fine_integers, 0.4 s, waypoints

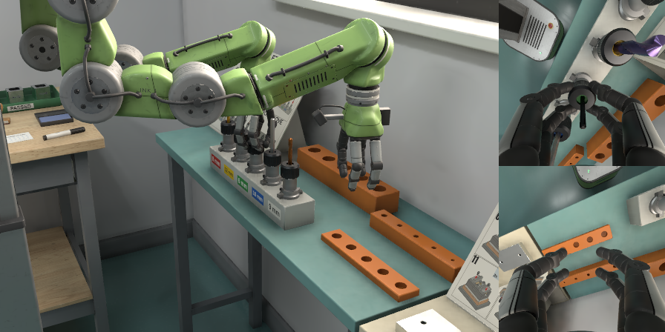R 525 -346 189, 0 0 -100, 34 94 0, 43, tips 18 -29 147, 18 30 147, -18 30 147, -18 -29 147. L 506 35 132, 1 0 -100, 87 49 1, 21, tips 21 17 146, 18 -20 145, -18 -13 145, -18 14 145. Base. Camera -124 -1180 655, 41 82 -39, 89 -45 -1
52494,-34581,18932,5488,30898,64,4279,1796,-2926,14688,1842,2953,14683,-1842,2951,14701,-1842,-2922,14667,50618,3467,13246,15786,27042,21,2108,2053,1711,14557,1842,-1997,14513,-1842,-1339,14485,-1842,1373,14484,0,0,0

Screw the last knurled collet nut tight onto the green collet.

52474,-34567,18944,5487,30897,56,4236,1792,-2907,14684,1842,2923,14677,-1842,2922,14695,-1842,-2933,14660,50513,3687,13166,21864,22493,30,534,1840,-545,13474,1942,1284,12814,-1742,1240,13060,-1742,-1297,13090,10,5,0
